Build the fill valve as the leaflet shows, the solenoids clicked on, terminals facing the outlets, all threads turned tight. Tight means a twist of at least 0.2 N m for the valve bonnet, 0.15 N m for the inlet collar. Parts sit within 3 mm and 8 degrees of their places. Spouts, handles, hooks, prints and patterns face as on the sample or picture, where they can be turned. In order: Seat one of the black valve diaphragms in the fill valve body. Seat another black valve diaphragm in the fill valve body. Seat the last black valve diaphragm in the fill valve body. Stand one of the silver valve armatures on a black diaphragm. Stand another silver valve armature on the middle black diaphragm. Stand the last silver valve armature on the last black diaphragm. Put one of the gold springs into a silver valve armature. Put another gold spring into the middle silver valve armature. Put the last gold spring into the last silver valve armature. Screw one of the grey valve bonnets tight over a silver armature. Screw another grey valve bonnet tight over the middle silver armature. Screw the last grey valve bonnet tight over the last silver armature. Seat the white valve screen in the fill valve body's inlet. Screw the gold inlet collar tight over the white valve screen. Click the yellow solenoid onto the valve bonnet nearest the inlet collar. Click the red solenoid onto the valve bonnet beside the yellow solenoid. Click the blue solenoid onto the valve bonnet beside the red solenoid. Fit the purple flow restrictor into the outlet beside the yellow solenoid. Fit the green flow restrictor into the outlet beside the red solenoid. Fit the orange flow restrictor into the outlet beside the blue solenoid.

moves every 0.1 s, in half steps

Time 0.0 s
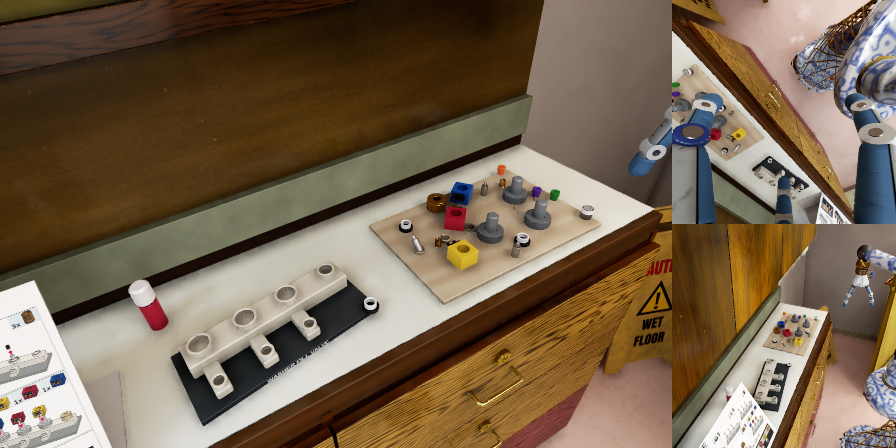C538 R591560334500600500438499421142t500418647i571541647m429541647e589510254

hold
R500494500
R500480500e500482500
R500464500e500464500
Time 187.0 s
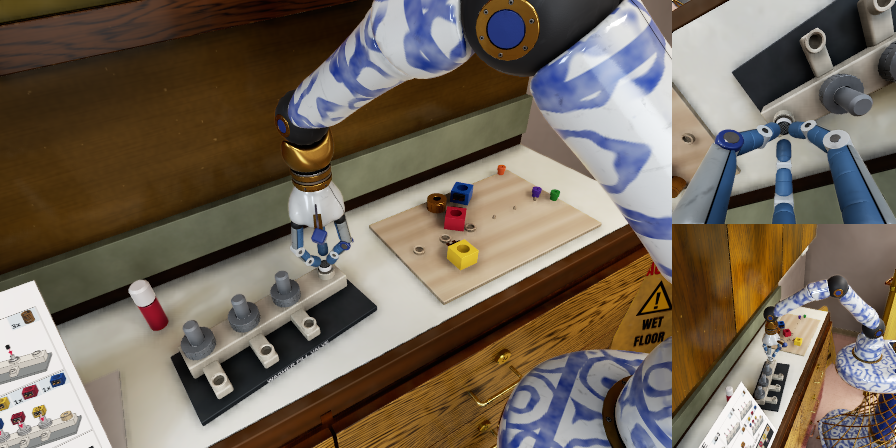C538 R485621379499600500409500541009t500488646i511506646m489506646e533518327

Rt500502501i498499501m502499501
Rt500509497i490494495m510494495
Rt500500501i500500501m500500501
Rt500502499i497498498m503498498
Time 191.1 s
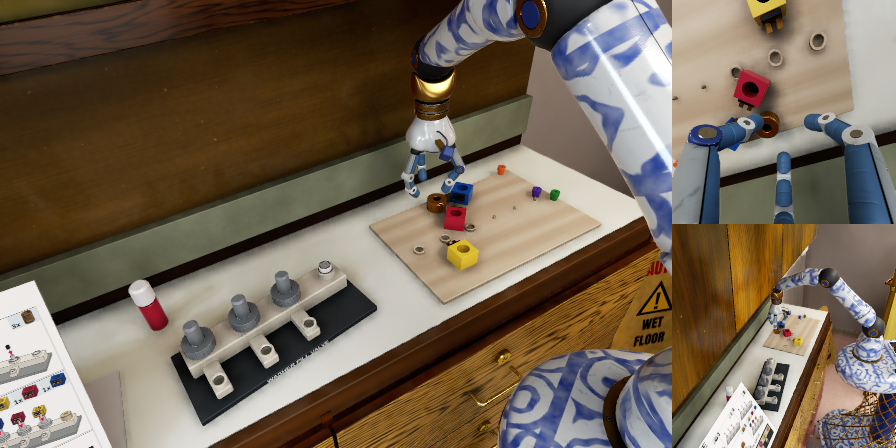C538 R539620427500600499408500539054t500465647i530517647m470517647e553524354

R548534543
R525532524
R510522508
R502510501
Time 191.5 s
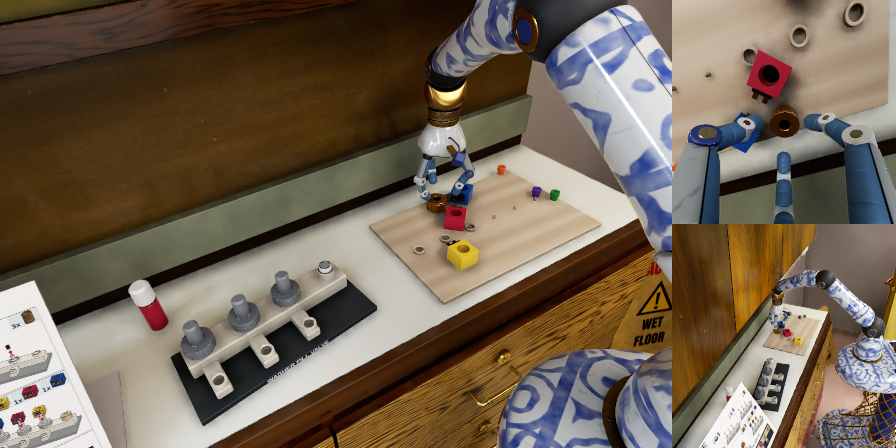C538 R544626432500600499408500539054t500465647i530517647m470517647e555529359

hold
hold
R500506500
R500514500
R497522501
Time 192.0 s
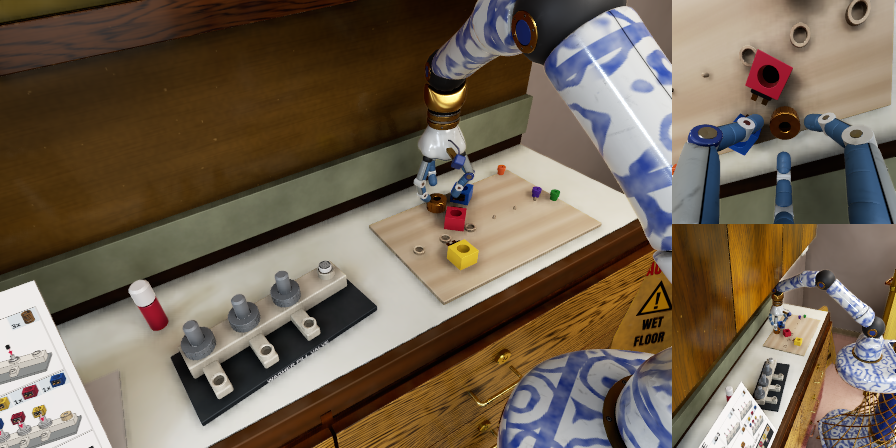C538 R544628432500600500408500539054t500465647i530517647m470517647e555529360

R497526501
R500524500
R500518500t500503500i497498500m503498500
Rt500505500i495497500m505497500
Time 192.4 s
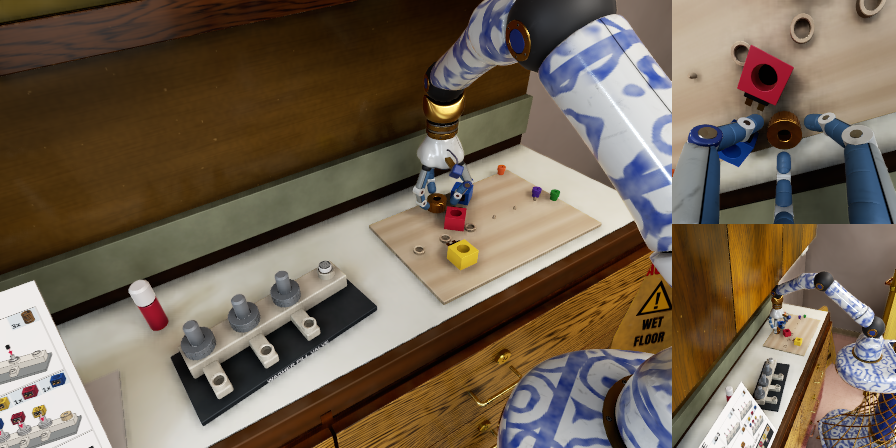C538 R543633432500600500408500539053t500466647i530517647m470517647e554532361

Rt500505500m505497500
R501500498t500505500i495497500m505497500
Rt500505500i495497500m505497500
Rt500505500i495497500m505497500
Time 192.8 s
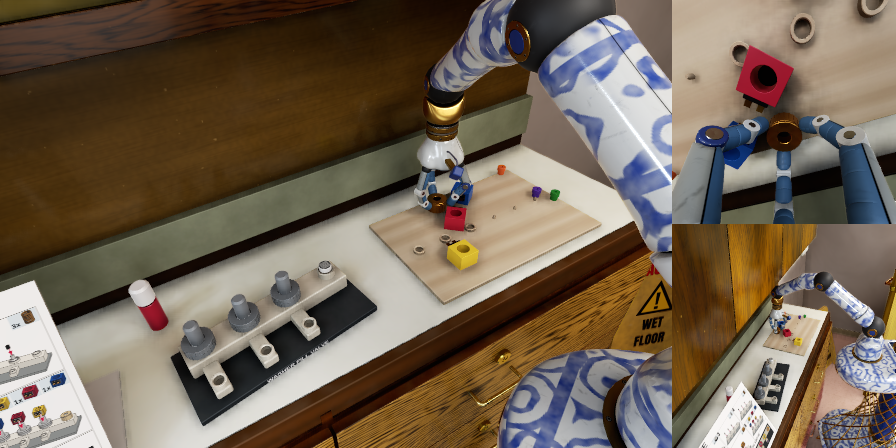C538 R544633432500600500408500539039t500472647i524514647m476514647e554532361

Rt500505500i495497500m505497500
R500498500t500503499i495497498m505498498
R500488500t500507497i489494495m511494495
R500474500500498500500t500512495i484491492m516491492
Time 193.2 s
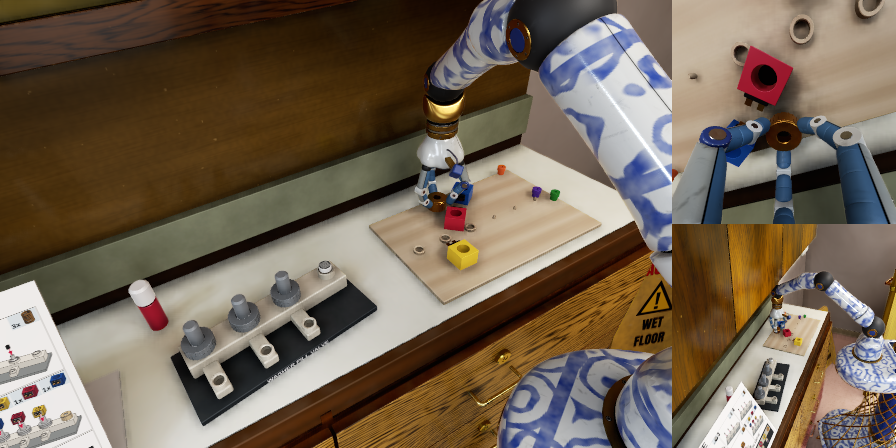C538 R543631432500600500408500538035t500474647i522512647m478512647e554531361

R500450500500496500500t500513495i483491492m516491492
R495434496500490500500i484491492
R478436479500472500500
R457450461500452500500t500512495
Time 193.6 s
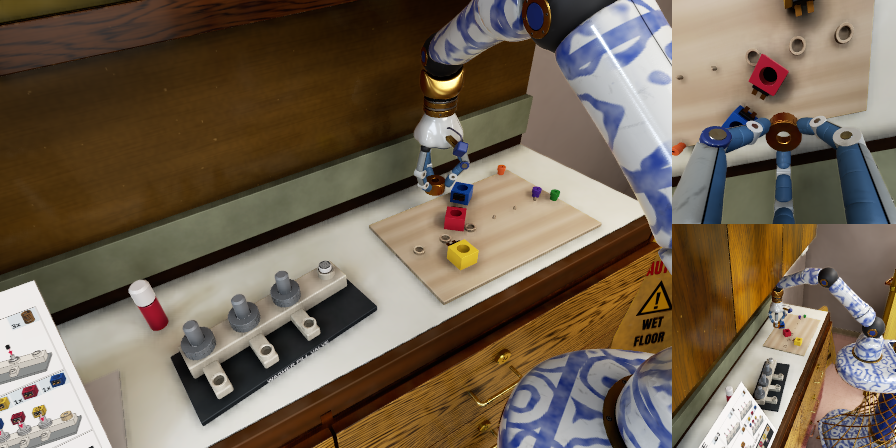C538 R541620430500600500404500528034t500474647i522512647m478512647e556525357

R440466447500434500500
R430482439500420500500
R430492439500414500500
R434496440498414499500
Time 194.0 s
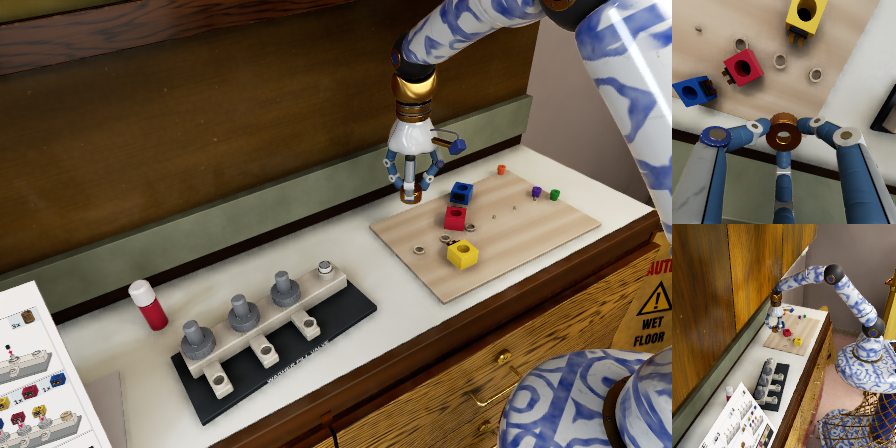C538 R526615416500600500407500464034t500475647i522512647m478512647e555518349

R439498446498414499500
R438498446500412500500e490490480
R438500446500414500500
R438500446500414500500
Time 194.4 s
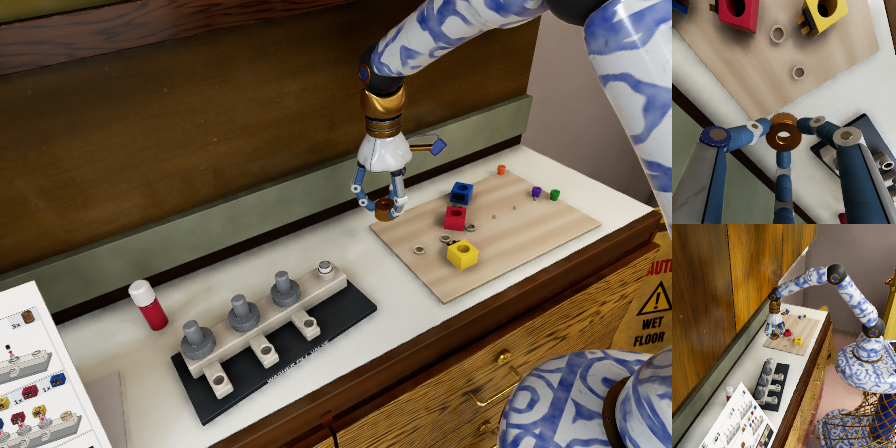C538 R514615405500600500442500419034t500475647i522512647m478512647e553516344

R439498446499414502500
R437498444499414502500
R434500440500414500500
R429500437500416500500
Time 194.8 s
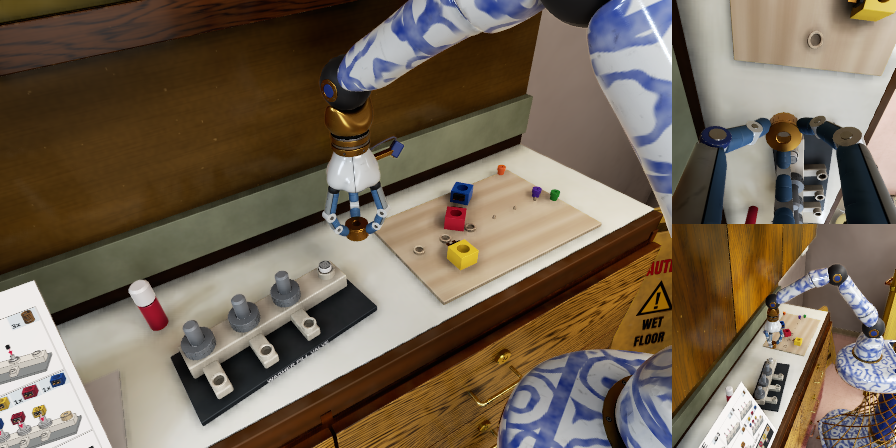C538 R498615391500600500513500401034t500475647i522512647m478512647e551515342

R429498437500424500500
R435498443500438500500
R452498457499460502500
R470500472499478502500
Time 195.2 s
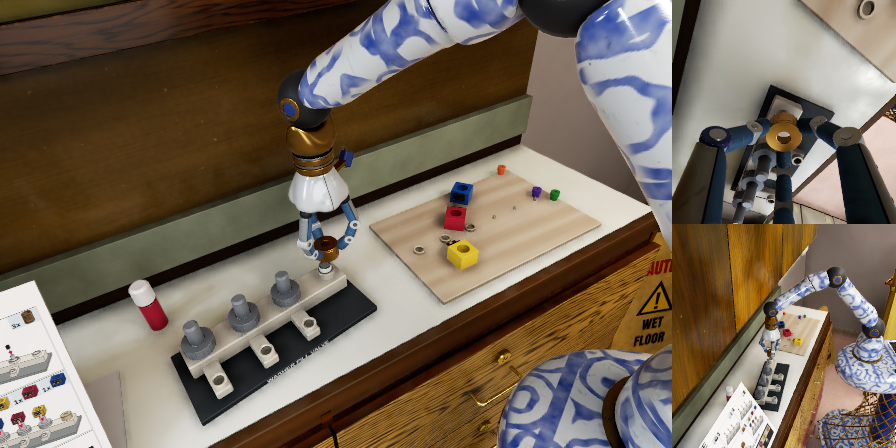C538 R485615380500600500551500414034t500475647i522512647m478512647e547516340

R487500489
R497498497500498500500
hold
hold
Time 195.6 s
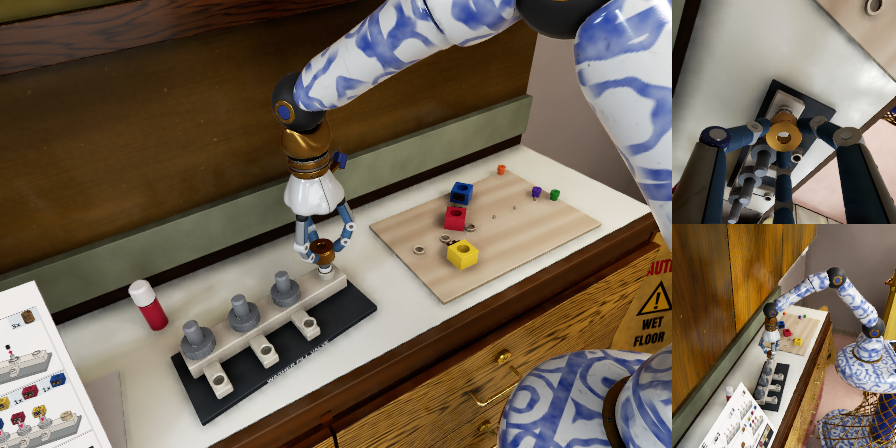C538 R484615379500600500553500415034t500475647i522512647m478512647e546517340

R502508501
R502518501
R502524501
R500524500
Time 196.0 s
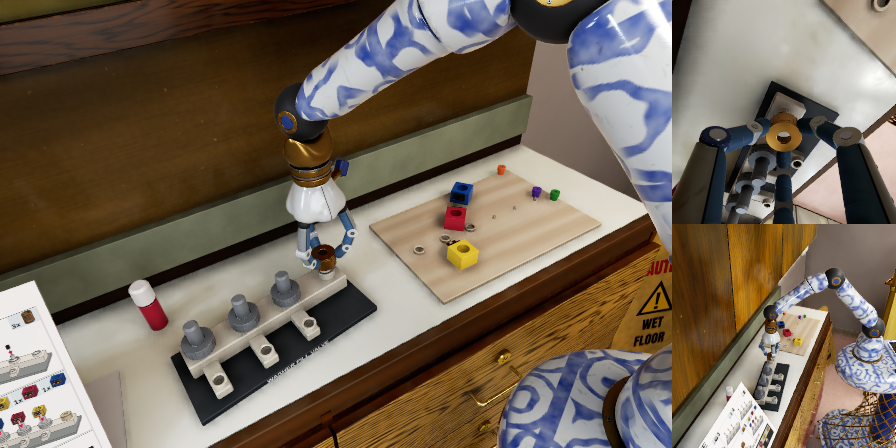C538 R485619379500600500553500415034t500475647i522512647m478512647e546518341

R500522500
R500518500
R501516498
R501514498
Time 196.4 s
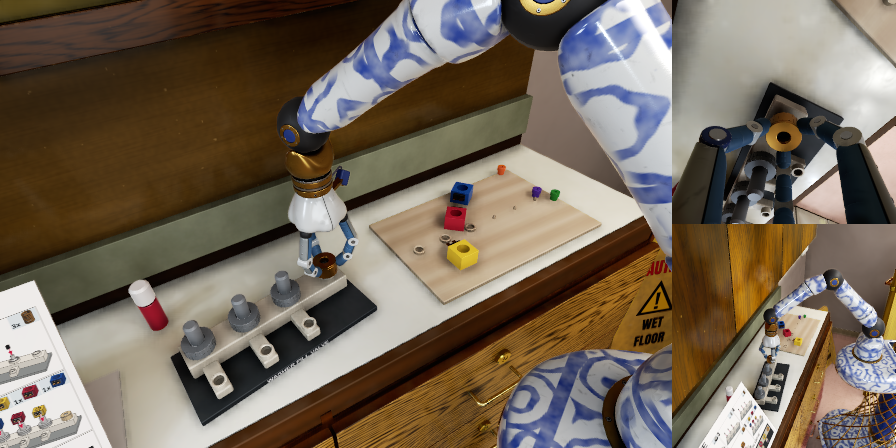C538 R485624379500600500553500415034t500474647i522512647m478512647e544519342

hold
R500502500
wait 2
R500502500500524500500t500513495m516491493
R500502500500550500500
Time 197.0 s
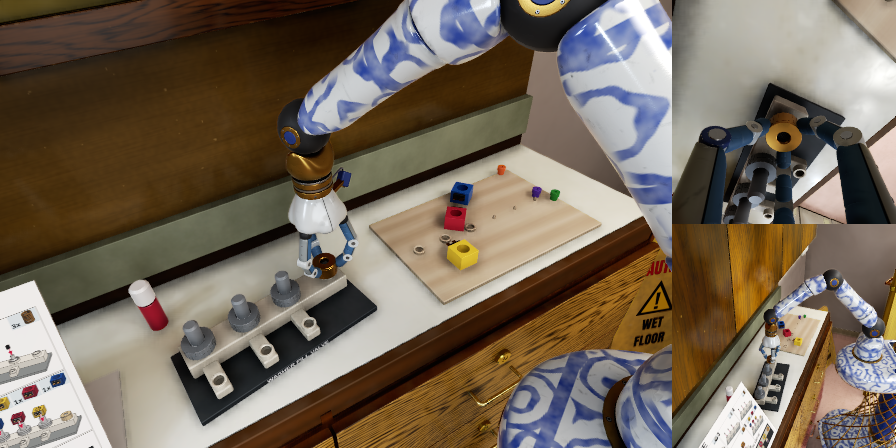C538 R485624379499600500547500412034t500475646i522512646m478512646e544519342

R500502500498576499500
R500502500498594499500e478498477
R500502500500602500500
R500502500500604500500
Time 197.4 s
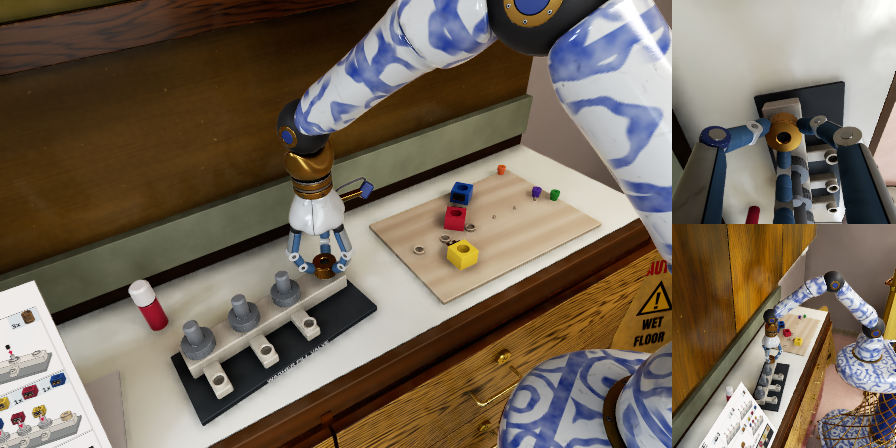C538 R485624379500600500493500400034t500475646i522512646m478512646e540519338

R500502500500606500500
R500502500500604500500
R500502500500604500500i483492492m516490492
R502502501500604500500
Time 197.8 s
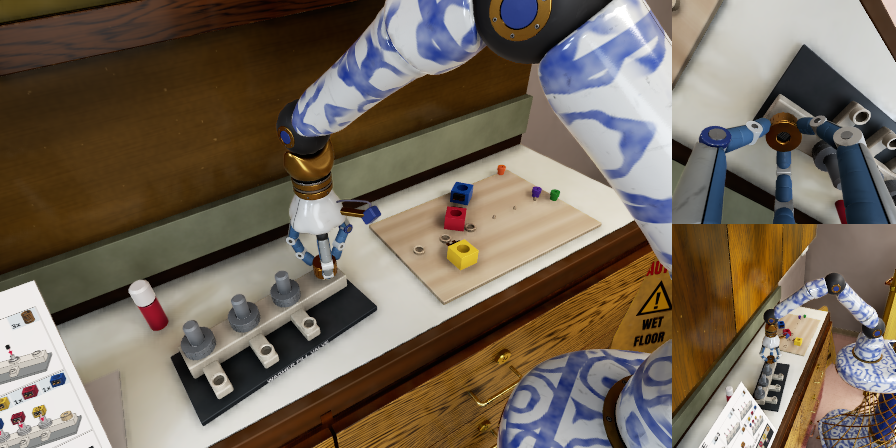C538 R485624379500600500418500442034t500475646i522512646m478512646e537519333

R502502501500604500500
R500502500498604499500
R500502500500606500500
R502502501500606500500e477506475
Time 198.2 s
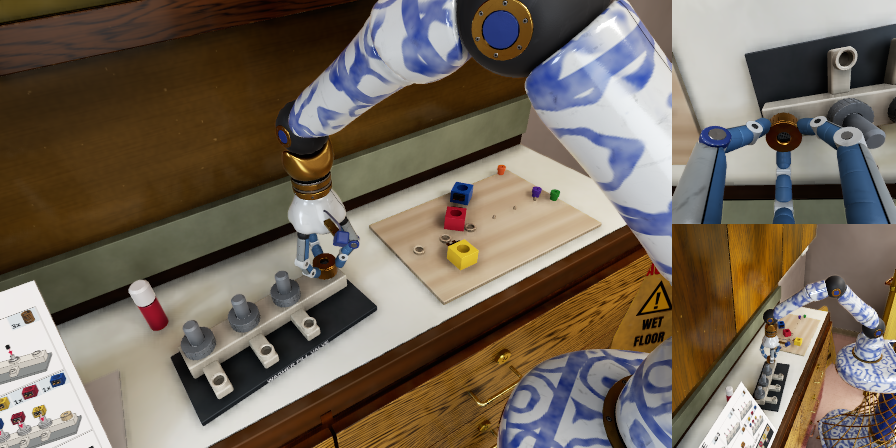C538 R485624379500600500401500517034t500475646i522513646m478512646e533519329

R502502501499604502500
R502502501500604500500
R502502501500604500500
R500502500500606500500
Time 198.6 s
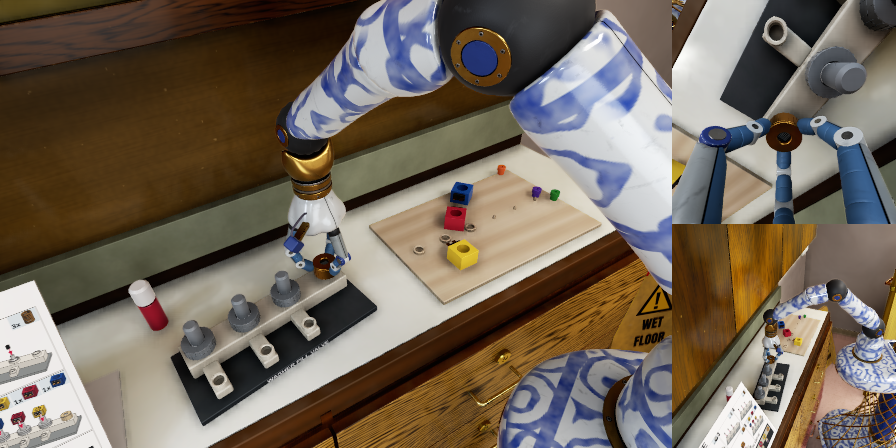C538 R485624379500600500434500575034t500475646i522513646m478512646e529521324

R500502500500604500500
R500502500500604500500
R503500499500604500500
R503500499500606500500e478514473
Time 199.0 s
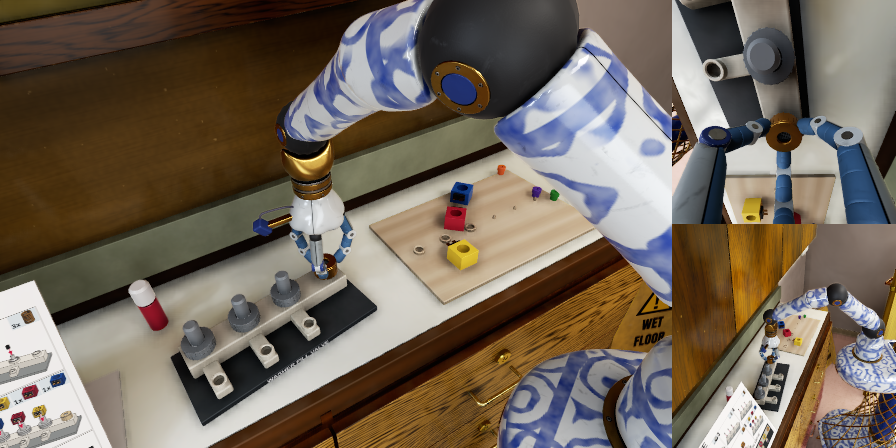C538 R485624379500600500517500599034t500475646i522513646m478512646e525523320

R501502498502604501500
R501500498502604501500
R501500498500604500500
R500500500500604500500
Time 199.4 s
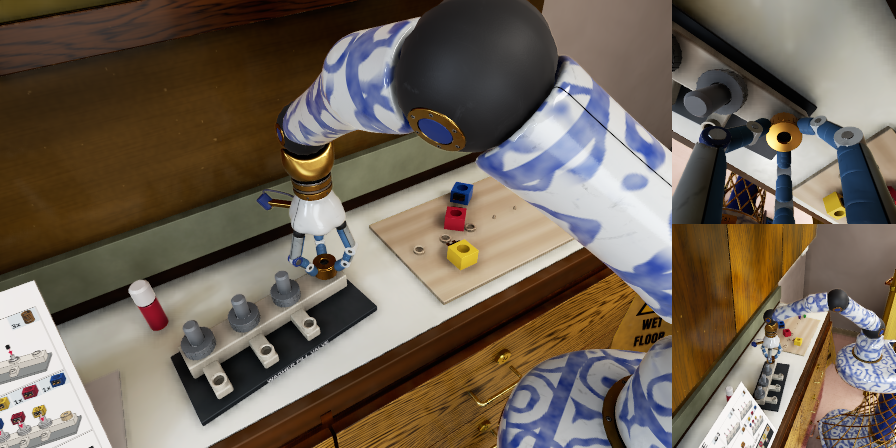C538 R485624379500600500582500558034t500475646i522513646m478513646e520526315

R501500498500604500500
R501500498500604500500
R501500498500602500500e476524477
R501500498500598500500
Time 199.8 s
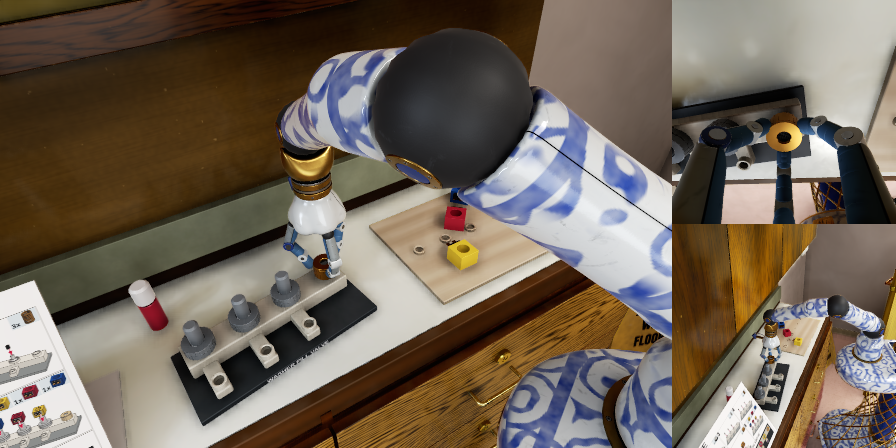C538 R485625379500600500598500482034t500475646i522512646m478512646e515531311

R501500498500582500500
R501500498500562500500
R501500498500534500500
R501500498500512500500
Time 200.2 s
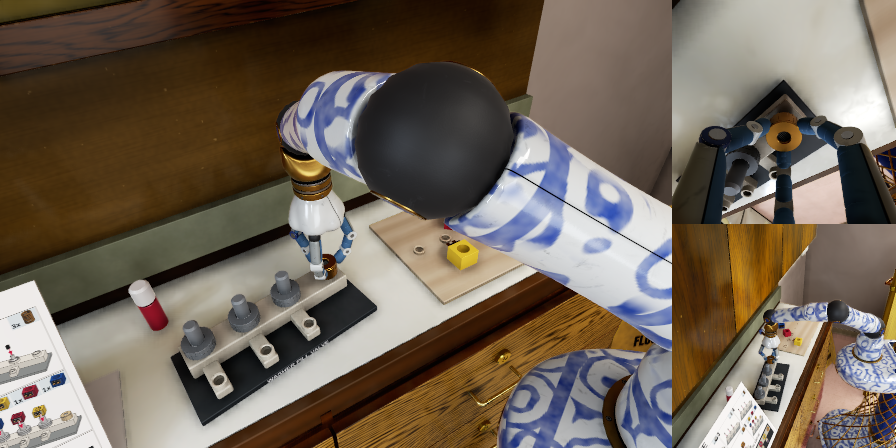C538 R485625379500600500581500441034t500475646i522512646m478512646e513534309

hold
hold
Rt500510496i487493495m511492495
R501502498500496500500t500504499i495498499m504497499
R501502498500494500500t500499500i501500500m499500500
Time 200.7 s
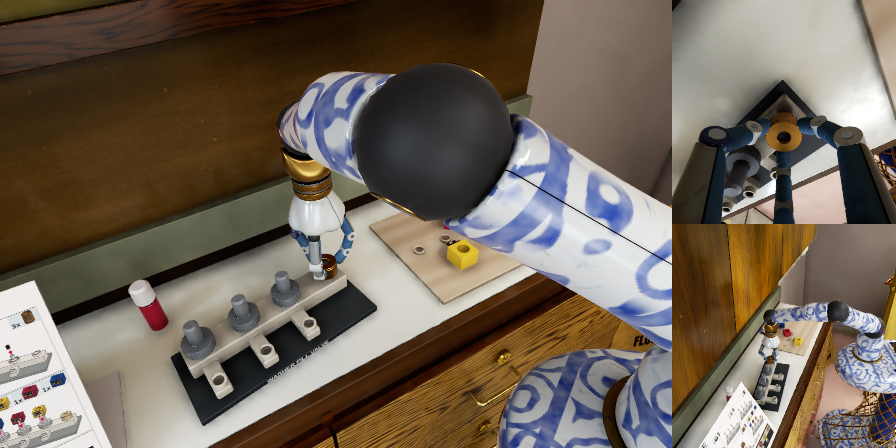C538 R485625379500600500579500439035t500474646i522512647m478512646e513534308

R500500500500490500500t500499500i501501500m499501500
R500502500500472500500t500499500i501501500m498501500
R500502500500450500500t500498500i502501500m498502500
R500500500498426499500t500496500i504502500m496503500
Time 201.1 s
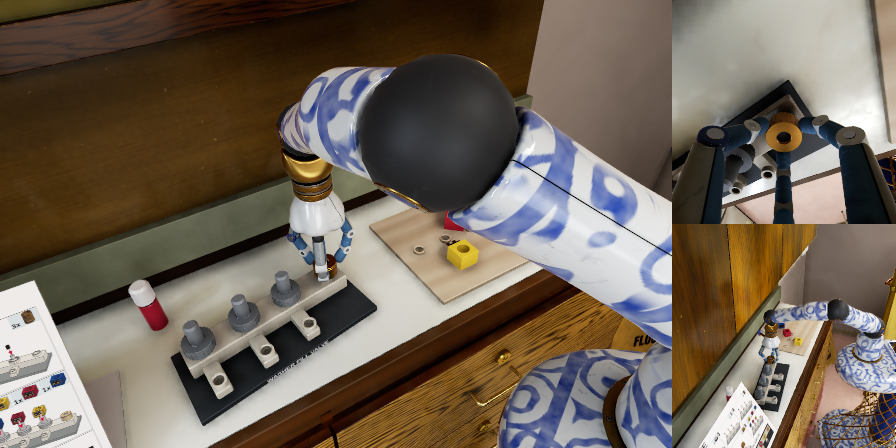C538 R485625379500600500590500457040t500472647i524514647m476513647e514532309

R500498500500406500500t500495500
R502498501500398500500t500497500e516482514
R502498501500398500500t500499500
R499500502500398500500
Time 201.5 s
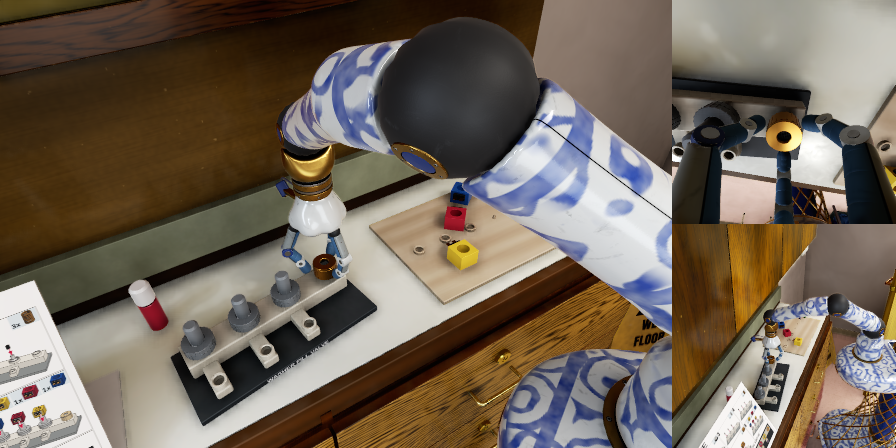C538 R485625379500600500596500529048t500467647i528516647m473516647e518528313

R499500502500398500500
R500498500500398500500
R502498501500398500500
R502500501500398500500
